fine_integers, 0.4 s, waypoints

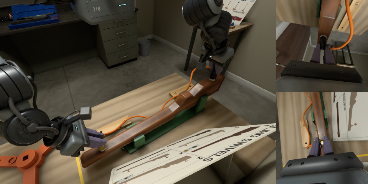R 570 -278 137, 0 53 -85, 100 -1 0, 16. L 570 246 213, 0 50 -87, -100 1 1, 16. Camera 813 -254 528, -65 33 -68, 50 87 -5
56970,-27819,13660,-19152,-18924,-5511,1565,56969,24557,21341,-19217,19402,5190,1579

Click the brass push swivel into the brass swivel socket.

56986,-27787,13111,-19244,-18960,-5479,6,56978,24577,20932,-19208,19494,5083,0
